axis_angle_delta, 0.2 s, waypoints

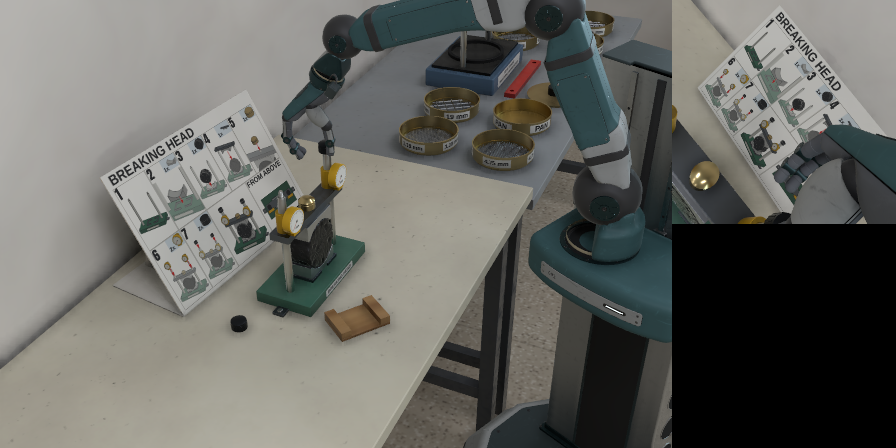R 352 -452 247, -11 18 -98, 50 -84 -21, 47, tips 15 13 125, 21 74 126, 4 75 125. Base. Camera 1176 681 1013, -51 -66 -56, -77 63 -5

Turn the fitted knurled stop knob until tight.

position: 0.7 -1.6 0.0; gripper: 3.8; thumb: 0.0 0.9 0.0; index: 0.0 0.0 0.0; middle: 0.0 0.0 0.0
base: 0.0 0.0 0.0
